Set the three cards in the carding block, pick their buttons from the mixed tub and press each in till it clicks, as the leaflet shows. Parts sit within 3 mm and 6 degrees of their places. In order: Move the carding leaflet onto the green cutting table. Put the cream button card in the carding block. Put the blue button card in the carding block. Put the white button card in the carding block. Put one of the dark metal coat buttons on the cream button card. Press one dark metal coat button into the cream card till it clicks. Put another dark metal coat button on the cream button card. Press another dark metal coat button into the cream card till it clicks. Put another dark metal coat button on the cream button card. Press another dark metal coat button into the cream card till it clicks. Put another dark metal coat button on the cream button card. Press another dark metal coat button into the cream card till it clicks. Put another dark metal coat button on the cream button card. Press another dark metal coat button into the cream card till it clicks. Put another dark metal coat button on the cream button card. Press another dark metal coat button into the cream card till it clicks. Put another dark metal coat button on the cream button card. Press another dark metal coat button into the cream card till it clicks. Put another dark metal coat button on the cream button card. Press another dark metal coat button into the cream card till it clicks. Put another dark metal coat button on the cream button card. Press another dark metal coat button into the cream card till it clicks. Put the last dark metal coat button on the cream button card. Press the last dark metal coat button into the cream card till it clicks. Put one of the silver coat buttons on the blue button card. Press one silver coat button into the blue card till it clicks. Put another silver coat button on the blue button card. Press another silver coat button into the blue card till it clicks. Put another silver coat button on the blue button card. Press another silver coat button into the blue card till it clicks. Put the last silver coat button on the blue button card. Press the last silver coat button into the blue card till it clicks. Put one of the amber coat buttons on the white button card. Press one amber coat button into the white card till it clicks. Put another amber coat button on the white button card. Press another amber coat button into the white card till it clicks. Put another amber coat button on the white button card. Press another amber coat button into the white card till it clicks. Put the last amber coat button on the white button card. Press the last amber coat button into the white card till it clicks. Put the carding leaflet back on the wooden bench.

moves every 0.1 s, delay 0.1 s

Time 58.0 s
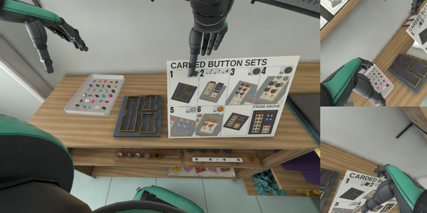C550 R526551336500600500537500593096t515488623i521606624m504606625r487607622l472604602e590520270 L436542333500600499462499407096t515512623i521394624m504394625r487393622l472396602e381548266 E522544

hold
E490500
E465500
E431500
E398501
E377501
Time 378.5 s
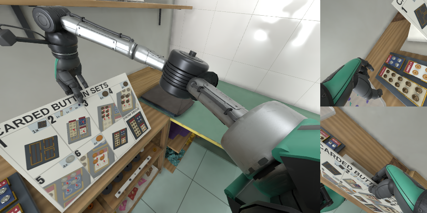C539 R438566335540586469426550545003t515536624i521553626m505554625r488553620l473550609e518532322 L378588249500600500544500410040t515491625i515416625m507457574r490460566l479461560e411572154 E468534

Rt500490500i500513500m500511500r500510501l499515500
Rt500482500i500516499m500515500r500513501l500518500
Rt500481500i500517499m499516500r500516501l498519501
Rt500482500i500517499m499517500r500518501l499518500
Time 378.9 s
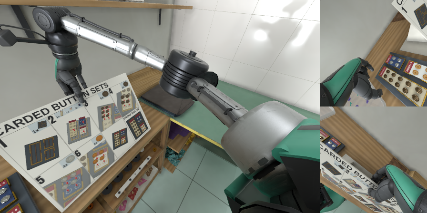C539 R438566335540586469427550545023t515527624i521565626m505565625r488563621l472565609e518532322 L378588249500600500544500410040t515491625i515416625m507457574r490460566l479461560e411572153 E468534

Rt500484500i500517500m499518500r500521500l500519499
Ri500513500m500514500l501514499
Rl502508499
Rr500503500l501502500
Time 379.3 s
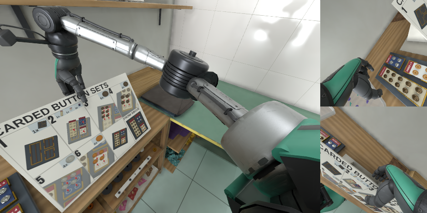C539 R438566335540586469426550545061t515508624i521584625m504584625r488584622l471586609e518532322 L378588249500600500544500410040t515491625i515416625m507457574r490460566l479461560e411572153 E468534

Rl500501500
Rl500501500
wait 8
R500499500
R500498500
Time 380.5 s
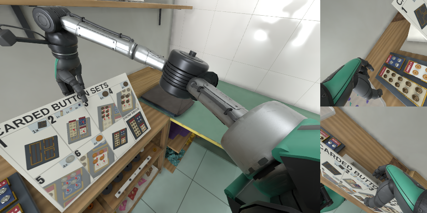C539 R438566335540586469426550545070t515504624i521589625m504589625r488590622l473592608e518532322 L378588249500600500544500410040t515491625i515416625m507457574r490460566l479461560e411572153 E468534

R498495501501500502500
R497490503503500504500
R495485505505501507500
R494481505506501509500
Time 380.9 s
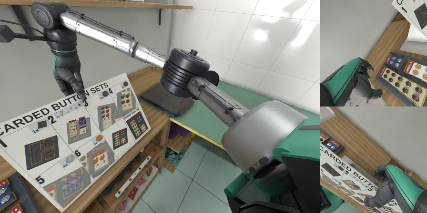C539 R437564336537588471425546547070t515504624i521589625m504589625r488590622l473592608e518532322 L378588249500600500544500410040t515491625i515416625m507457574r490460566l479461560e411572153 E468534

R498478504507501511500
R503477502507500512500
R513476498508501513500
R523477493509502513500
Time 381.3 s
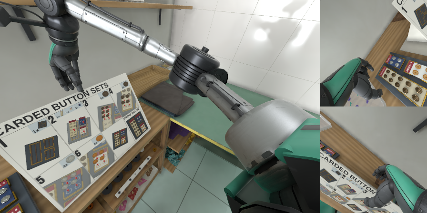C539 R436555338522595480419529551070t515504624i521589625m504589625r488590622l473592608e524530325 L378588249500600500544500410040t515491625i515416625m507457574r490460566l479461560e411572154 E468534

R533481488508503511500e548500511
R540485485507503507500
R544490483505504504500
R547493481504504503500
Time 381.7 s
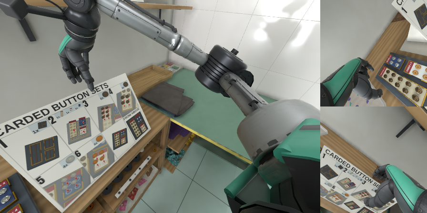C539 R449548333507599491419511557070t515504624i521589625m504589625r488590622l473592608e542531329 L378588249500600500544500410040t515491625i515416625m507457574r490460566l479461560e411572154 E468534

R548494481503505502500
R548494481503505502500
R546495481503504501500
R542495482503504501500
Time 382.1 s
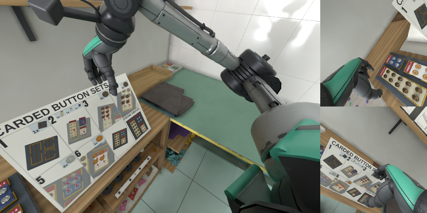C539 R468546326502600497422503563070t515504624i521589625m504589625r488590622l473592608e561532329 L378588249500600500544500410040t515491625i515416625m507457574r490460566l479461560e411572153 E468534

R532496487502503501500
R522497492501502500500
R510499497
R503500499
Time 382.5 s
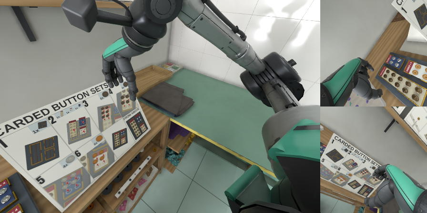C539 R480544321500600501425500566070t515504624i521589625m504589625r488590622l473592608e573532326 L378588249500600500544500410040t515491625i515416625m507457574r490460566l479461560e411573154 E468534

hold
hold
hold
hold
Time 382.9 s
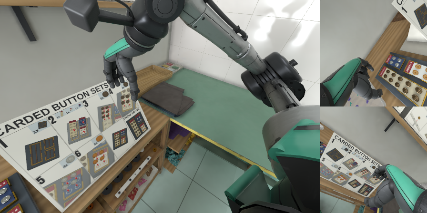C539 R481545321501600500425501566070t515504624i521589625m504589625r488590622l473592608e574532326 L378588249500600500544500410040t515491625i515416625m507457574r490460566l479461560e411572154 E468534

hold
R500499500
hold
hold
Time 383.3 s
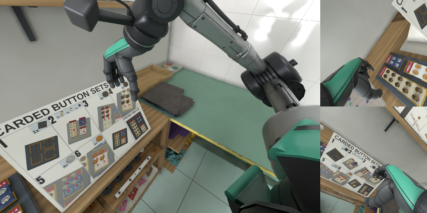C539 R481545321501600500425501566070t515504624i521589625m504589625r488590622l473592608e574532326 L378588249500600500544500410040t515491625i515416625m507457574r490460566l479461560e411572154 E468534

hold
hold
hold
hold
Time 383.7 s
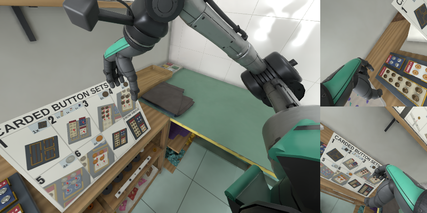C539 R481544321501600500425501566070t515504624i521589625m504589625r488590622l473592608e574532326 L378588249500600500544500410040t515491625i515416625m507457574r490460566l479461560e411572154 E468534

done
